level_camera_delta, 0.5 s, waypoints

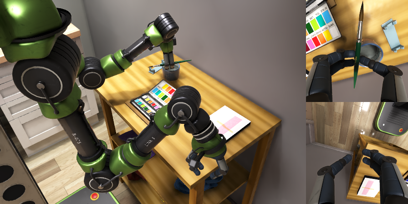R 110 670 474, 0 100 0, -84 0 54, 25, tips 0 -21 145, 12 21 147, -12 20 147. L 28 690 1056, 6 100 -1, -11 2 99, 6, tips 0 12 129, 12 -11 131, -12 -11 130. Base. Camera 771, -4 65 76, 100 6 0

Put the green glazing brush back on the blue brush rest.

R500500500t500499500i500500500m500500500 L439531611487457509494t500497498i500503498m500503499 B500500500
